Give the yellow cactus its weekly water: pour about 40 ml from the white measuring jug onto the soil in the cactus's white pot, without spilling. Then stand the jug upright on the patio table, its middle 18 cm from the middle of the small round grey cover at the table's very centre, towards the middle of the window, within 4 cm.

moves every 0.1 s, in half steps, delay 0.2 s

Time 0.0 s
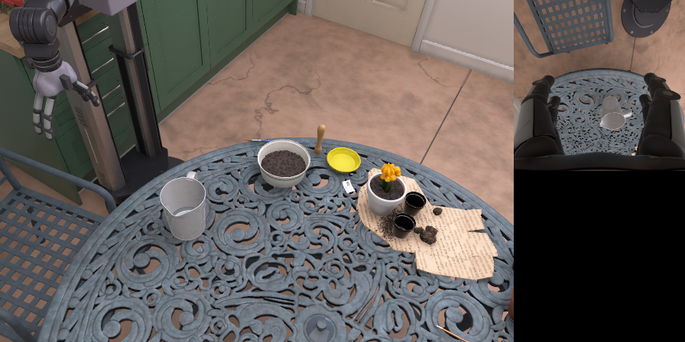C548 R385687464500600500552500585126t518426647i518574647m482574647r482426647e386626489

hold
R504500500499506498500
R512500501500516496500
R520500504503530492500
R529500504504544489500
R535498504506552489500
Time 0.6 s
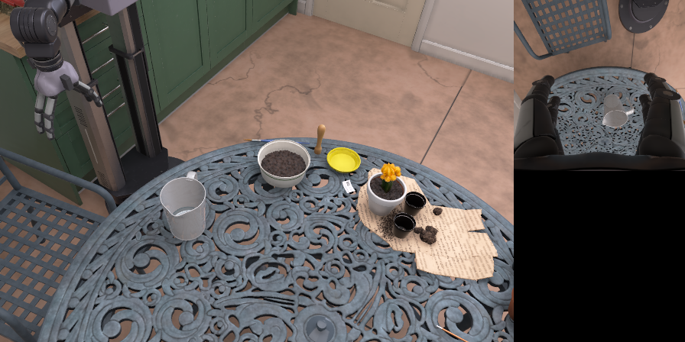C548 R387687464502600500559499580126t518426647i518574647m482574647r482426647e386626489

R536498506508554488500
R534498506508554488500
R534496506509554487500
R534496506509554487500
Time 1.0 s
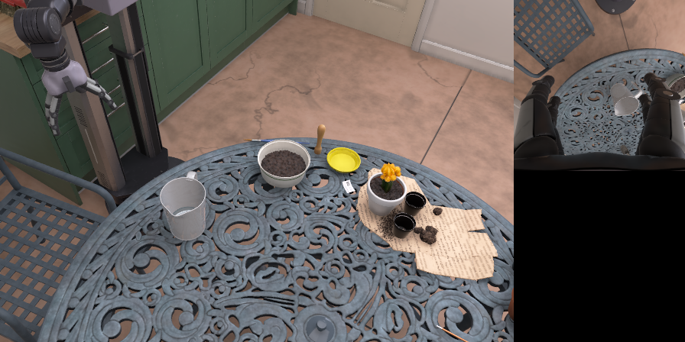C548 R395687466511599502585489552126t518426647i518574647m482574647r482426647e388626489

R534494506512554488500
R534494506515552489500
R533494505515552489500
R534492506516552488500
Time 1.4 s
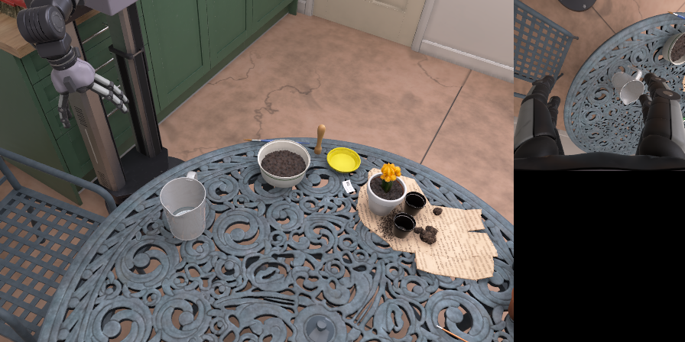C548 R403686467521598503597478512126t518426647i518574647m482574647r482426647e389626490

R534492506517550490500
R532492507519550489500
R532490507521550488500
R532490507522552490500
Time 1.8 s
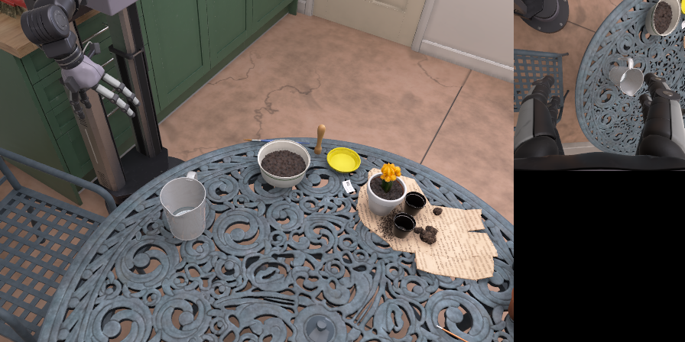C548 R410684468531595505592472472126t518426647i518574647m482574647r482426647e391626490

R532490507523550492500
R532488507524548491500
R532488507526550490500
R530488508527548492500
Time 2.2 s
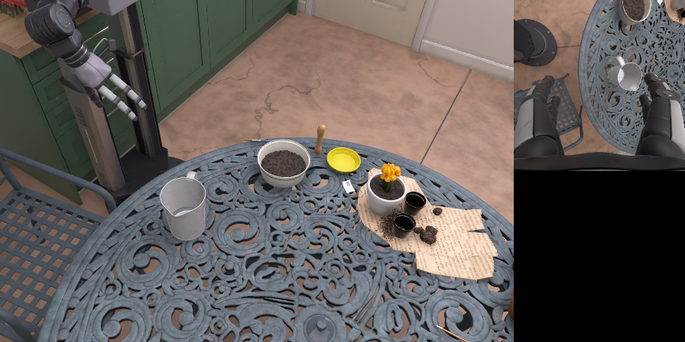C548 R418682470540591508571474435126t518426647i518574647m482574647r482426647e392626490

R531486510529546491500
R532486507529546491500
R530486508530544493500
R528484509532544492500
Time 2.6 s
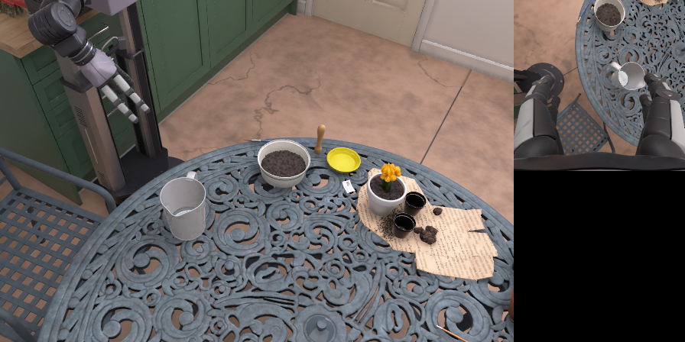C548 R425679472549586510541487410126t518426647i518574647m482574647r482426647e394626491

R528484509534544493500
R528484509534544493500
R528484509535542495500
R528482509537540494500
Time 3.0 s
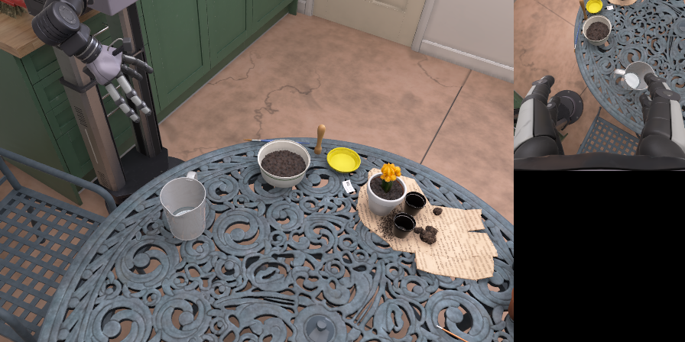C548 R432676474557581513508510401126t518426647i518574647m482574647r482426647e395626491

R528482509539540493500
R527482510540540495500
R527480510540540497500
R526480508539536498500
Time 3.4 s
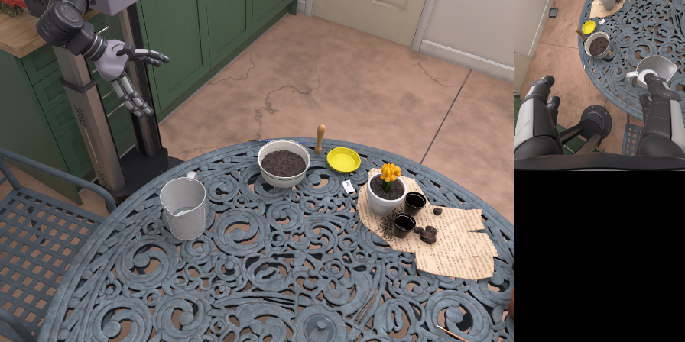C548 R437672476564575516483534407126t518426647i518574647m482574647r482426647e396626491

R524482509536532497500
R519486507530526497500
R511490504521516497500
R505494502513508499500
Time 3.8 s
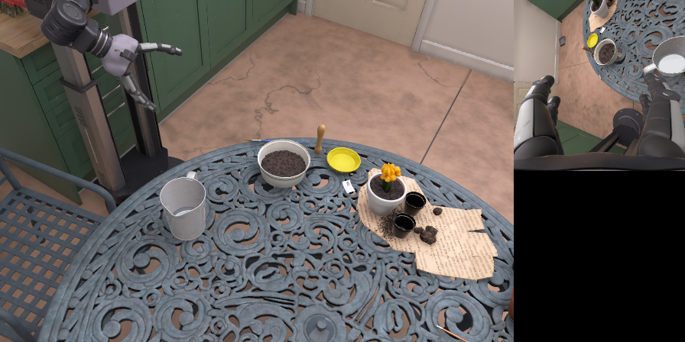C548 R444668478571568518459561432126t518426647i518574647m482574647r482426647e398626492

hold
hold
R501510497501506506500
R504524494503512516500
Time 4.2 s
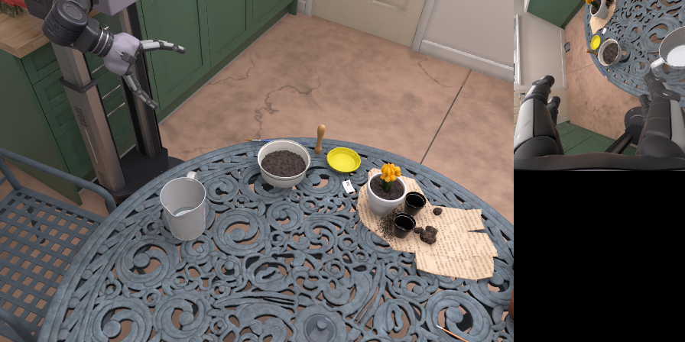C548 R445667479572566520456566439126t518426647i518574647m482574647r482426647e398626491

R505538491506520528500
R506548484507528539500
R503550479504532542500
R502546475499534540500
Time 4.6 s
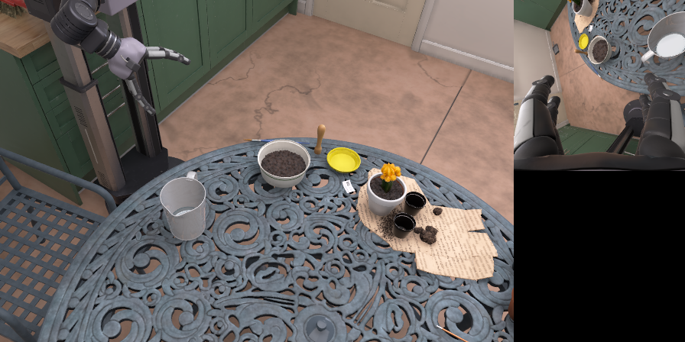C548 R445671477565574515443562446126t518426647i518574647m482574647r482426647e402626493

R500538471493536538500
R499532465489536538500
R499524461486536535500
R501516455480536533500
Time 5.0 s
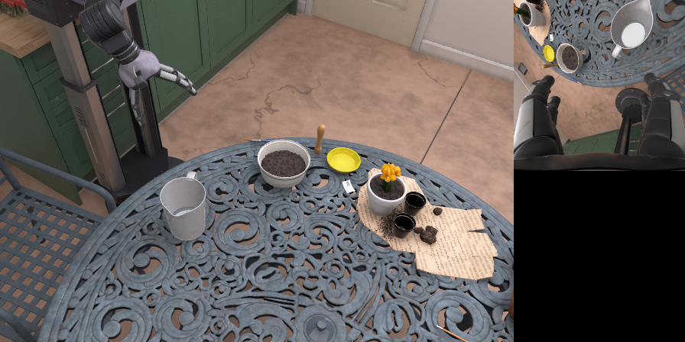C548 R445683470539592499413536467126t518426647i518574647m482574647r482426647e414626495

R505504449474536530500
R512492444470534525500
R517482441465532520500
R522474439461532516500
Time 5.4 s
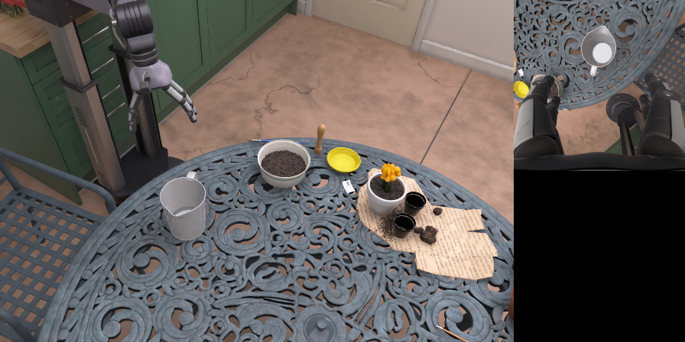C548 R445686461515597480402513487126t518426647i518574647m482574647r482426647e427626497

R530466442459528512500
R536462448461520507500
R530466460469514504500
R521476475478508501500
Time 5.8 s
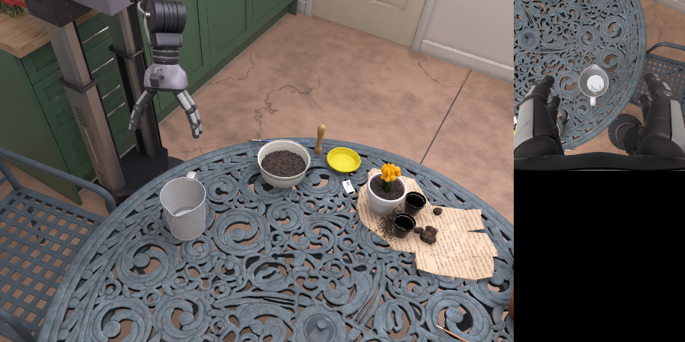C548 R450679445494586450401499510126t518426647i518574647m482574647r482426647e441626498

R510486489
R503496497
R500500500498500501500
R500500500
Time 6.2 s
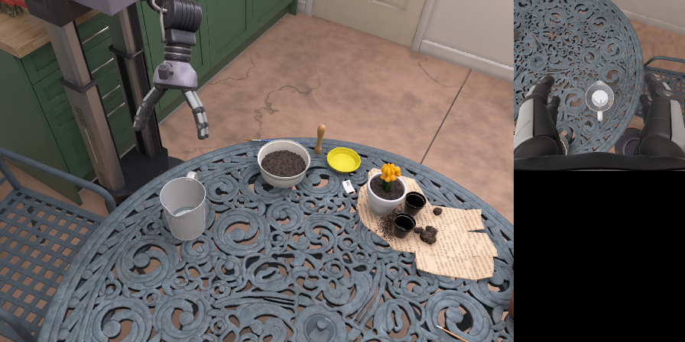C548 R454674440490579440401500516126t518426647i518574647m482574647r482426647e447626499

hold
hold
R500506500
R500516500e499514498
R500528500e499528498
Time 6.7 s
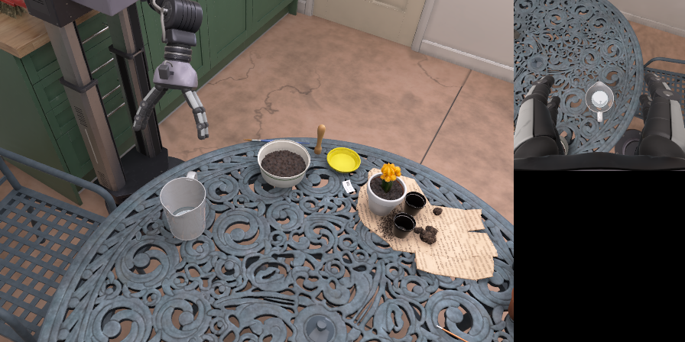C548 R454674440490578439401500516126t518426647i518574647m482574647r482426647e447626499

R500538500e499536498
R500548500e498542496
R500558500e498544492
R500556500e499544494
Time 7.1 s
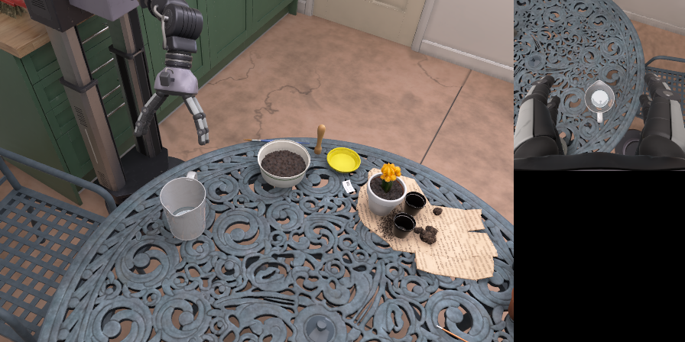C548 R454680440490579439401500516126t518426647i518574647m482574647r482426647e447631499

R500554500e498544496
R500552500e500544500
R500552500e499542498
R500552500e499544498
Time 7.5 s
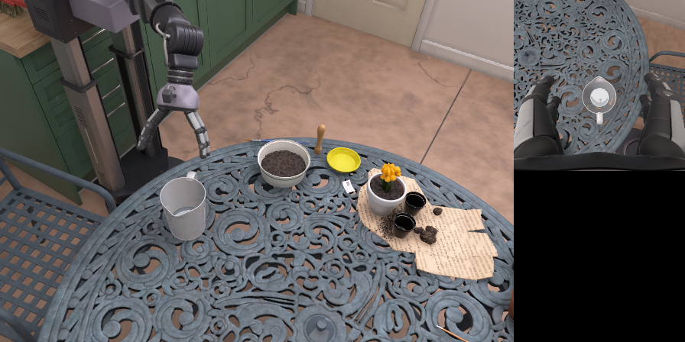C548 R454689440490580441401500516126t518426647i518574647m482574647r482426647e447642499

R500552500e500544500
R501552502e499544498
R501550502e500542500
R500550500e499542498
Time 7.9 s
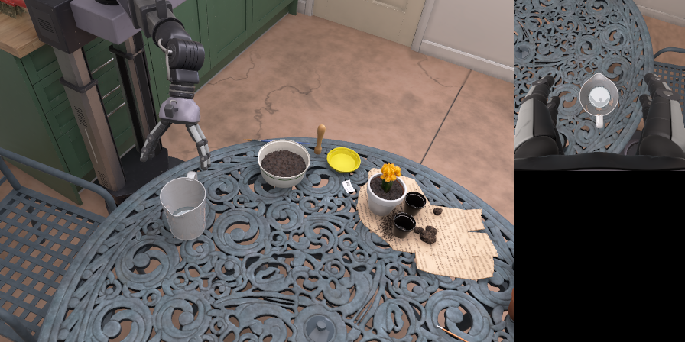C548 R454701440490580441401500516126t518426647i518574647m482574647r482426647e447652498

R500554500e499544498
R500554500e499544498
R500550500e499542498
R500548500e500544500
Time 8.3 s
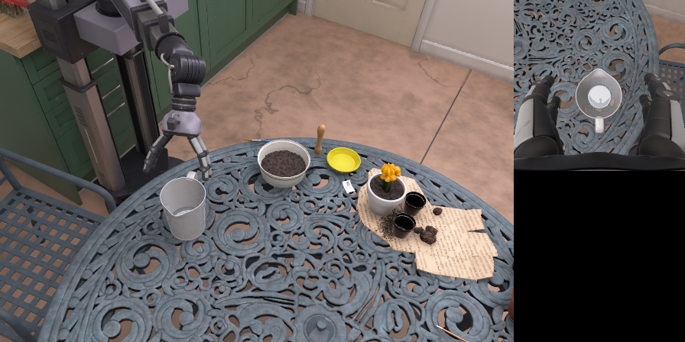C548 R454709440490580440401500516126t518426647i518574647m482574647r482426647e447662499

R500540500e500544504
R500530500e500534504
R500514500
hold
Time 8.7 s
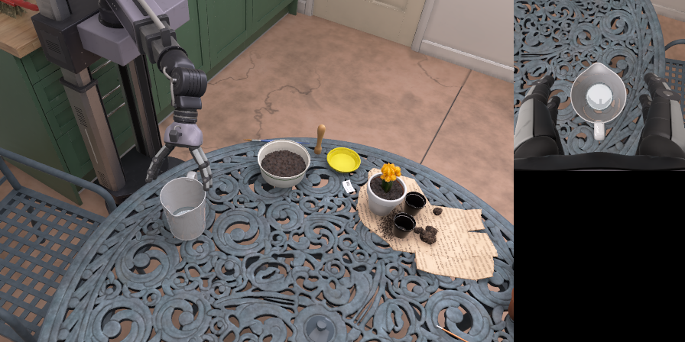C548 R454720440490579440401500516126t518426647i518574647m482574647r482426647e447672499

hold
hold
hold
R500508500e499506498
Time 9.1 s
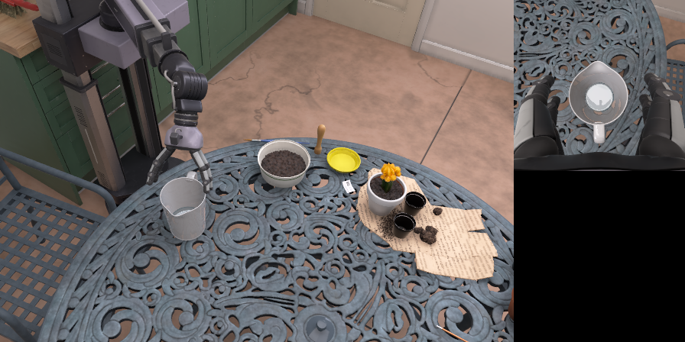C548 R454722440490579439401500516126t518426647i518574647m482574647r482426647e447673499

R500520500e500520500
R500536500e499534498
R500548500e500542496
R500556500e499546494
R500552500e499544494
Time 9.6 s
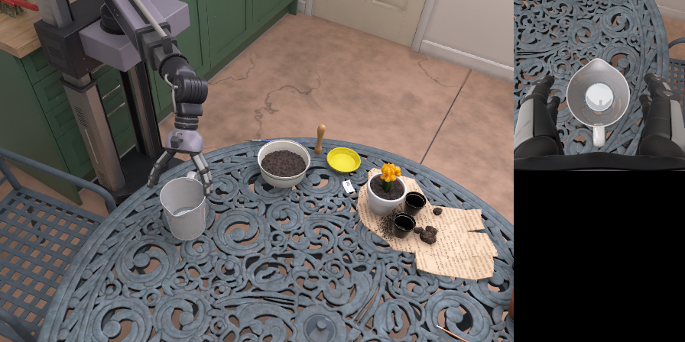C548 R454726440490579439401500516126t518426647i518574647m482574647r482426647e447677499

R500546500e500544500
R500532500e500536504
hold
hold
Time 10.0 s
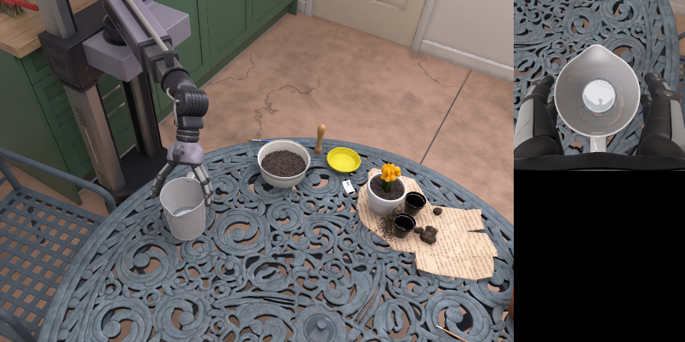C548 R454736440490579440401500516126t518426647i518574647m482574647r482426647e447688499

hold
hold
Rt500501500i500499500m500499500r500501500
Rt500507500i500494500m500494500r500506500
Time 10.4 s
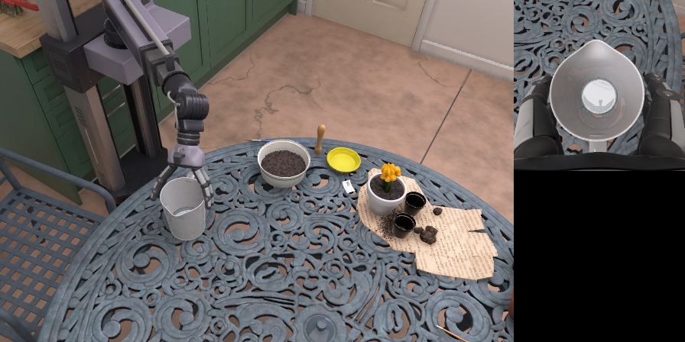C548 R454738440490579439401500516126t518426647i518574647m482574647r482426647e447690499

Rt500512500i500488500m500488500r500512500
Rt500512500i500489500m500489500r500511500
Rt500496500i500489499m500489499r500511499
Rt500497500i500499500m500499500r500501500
Rt500510503i500482503m500483503r500518503
Rt500526504i500465502m500466502r500536502
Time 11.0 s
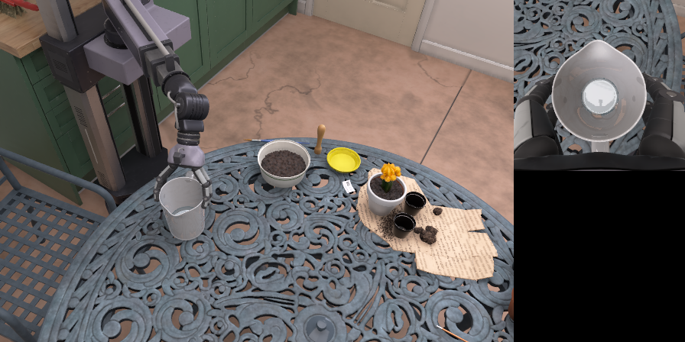C548 R454738440490579439401500516110t518437647i518563647m482562647r482437647e447690499

Rt500532502i500454498m500454498r500547498
Rt500529502i500454498m500454497
hold
Ri500455498m500454497
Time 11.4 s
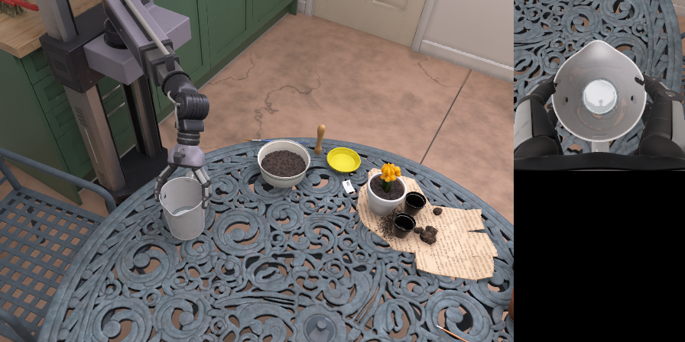C548 R454738440490579439401500516109t519436648i518560647m482560648r482439647e447690499

hold
R500500500
R500494500e498494501
R500482500e498480501
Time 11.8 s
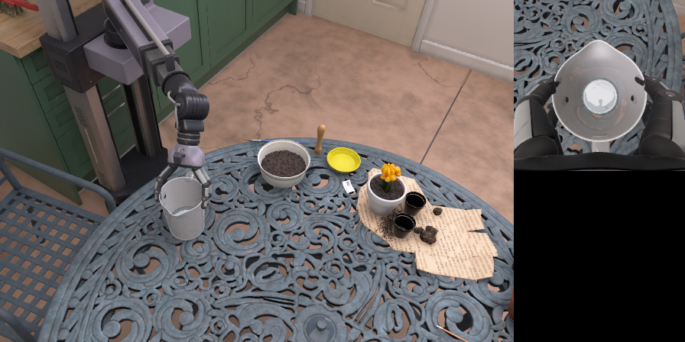C548 R454738440490579439401500516107t519437647i518560647m482560647r482440647e447690499

R499464498e498466501
R500448500e501458506
R501440502e500456509
R501442502e500456509
